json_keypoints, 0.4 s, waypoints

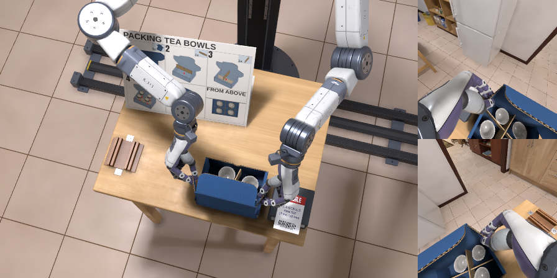R 674 -139 177, 43 50 -75, 51 -82 -26, 0, tips 16 39 125, 24 54 127, 6 53 124, -10 42 57, -22 42 52. L 711 72 177, 24 -61 -75, -76 -60 25, 2, tips 17 -37 125, 24 -55 126, 7 -53 125, -10 -42 57, -22 -41 52. Base. Camera 1000 18 1478, -32 -9 -94, -12 99 -5
{"right": {"points": [622.6, -199.7, 267.0, 669.1, -131.0, 179.8, 679.2, -147.5, 174.5], "thumb": [15.5, 38.7, 125.3], "index": [24.4, 53.9, 126.8], "middle": [6.4, 53.3, 124.2], "ring": [-10.0, 41.9, 57.4], "little": [-21.7, 41.5, 51.9]}, "left": {"points": [681.9, 145.8, 267.0, 702.3, 65.4, 179.6, 719.1, 78.9, 174.0], "thumb": [16.9, -36.8, 124.7], "index": [23.6, -55.2, 126.0], "middle": [6.8, -52.9, 125.3], "ring": [-9.9, -41.8, 57.5], "little": [-21.6, -41.4, 51.8]}, "base": [0.0, 0.0, 0.000]}

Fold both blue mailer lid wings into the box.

{"right": {"points": [614.4, -180.1, 257.6, 670.2, -109.8, 177.4, 678.6, -126.7, 170.8], "thumb": [18.5, 48.8, 122.3], "index": [22.5, 44.9, 123.8], "middle": [6.5, 52.6, 124.3], "ring": [-9.9, 41.9, 57.4], "little": [-21.4, 41.5, 51.8]}, "left": {"points": [667.4, 130.0, 257.4, 696.9, 45.0, 177.3, 710.5, 58.1, 170.9], "thumb": [16.5, -46.2, 121.6], "index": [23.4, -51.3, 124.7], "middle": [6.4, -48.2, 123.6], "ring": [-10.4, -41.3, 58.1], "little": [-21.2, -41.0, 52.6]}, "base": [0.0, 0.1, 0.000]}
